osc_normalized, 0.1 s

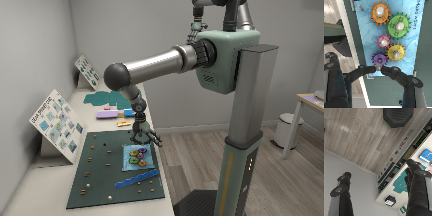R 557 -404 487, 0 0 -100, 0 100 0, 126, tips 0 -75 145, 23 74 147, 0 74 147, -23 74 147. L 267 367 56, -4 -5 -100, 70 71 -6, 8, tips 0 15 129, 23 -96 135, 0 -11 130, -23 -95 135. Base. Camera -521 987 744, 65 -63 -42, -69 -72 1

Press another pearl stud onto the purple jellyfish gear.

[0.000, 0.000, 0.000, 0.000, 0.000, 0.000, -1.00, 0.000, 0.000, 0.000, 0.000, 0.000, 0.000, 0.000, 0.000, 0.000, 0.000, 0.000, 0.000, 0.002, 0.004, -0.043, 0.014, -0.013, 0.000, 1.00, 0.000, 0.000, 0.000, 0.000, 0.000, 0.000, 0.000, 0.000, 0.000, 0.000, 0.000, 0.000, 0.000, 0.000, 0.000]
